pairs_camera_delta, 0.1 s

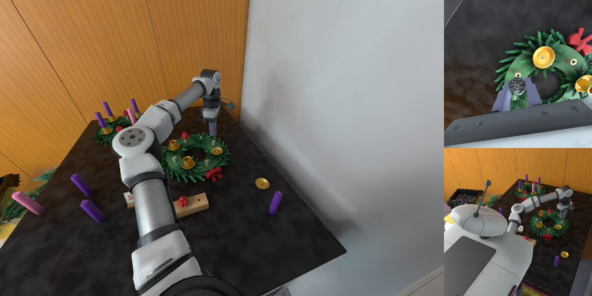R -40 -78 701, 1 79 61, -17 60 -78, 29. Base. Head -18 38. Camera 470, 0 -79 -62

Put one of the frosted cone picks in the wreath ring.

position x=-1 y=+9 z=+7 rotation rx=+0.0 ry=-0.3 rz=+0.4 grip=-4
